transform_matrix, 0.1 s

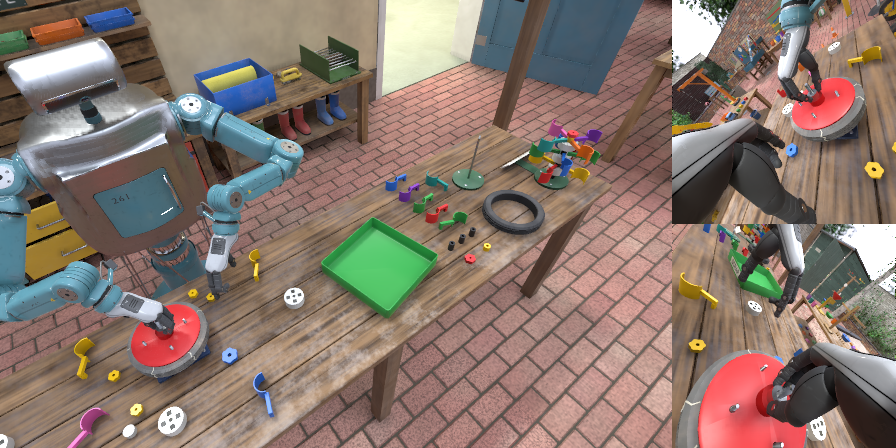R 509 -101 122, 0 0 -100, 72 70 0, 18, tips 15 30 125, 24 63 126, 6 63 125. L 502 89 154, 0 1 -100, -70 72 0, 73, tips 15 4 125, 20 -100 126, 4 -68 118. Base. Camera 1154 19 946, -58 38 -72, 59 81 -4
right matrix: -0.697 0.717 0.000 0.509 0.717 0.697 0.002 -0.101 0.001 0.002 -1.000 0.122; gripper: 0.018; thumb: 0.015 0.030 0.125; index: 0.024 0.063 0.126; middle: 0.006 0.063 0.125
left matrix: -0.716 -0.698 0.002 0.502 -0.698 0.716 0.005 0.089 -0.005 0.002 -1.000 0.154; gripper: 0.073; thumb: 0.015 0.004 0.125; index: 0.020 -0.100 0.126; middle: 0.004 -0.068 0.118
base: 0.000 0.000 0.000

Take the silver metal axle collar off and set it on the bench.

right matrix: -0.697 0.717 0.000 0.509 0.717 0.697 0.002 -0.101 0.001 0.002 -1.000 0.123; gripper: 0.003; thumb: 0.016 0.042 0.122; index: 0.023 0.058 0.124; middle: 0.006 0.058 0.123
left matrix: -0.716 -0.698 0.002 0.502 -0.698 0.716 0.005 0.089 -0.005 0.002 -1.000 0.153; gripper: 0.096; thumb: 0.016 0.013 0.123; index: 0.024 -0.106 0.125; middle: 0.006 -0.102 0.125
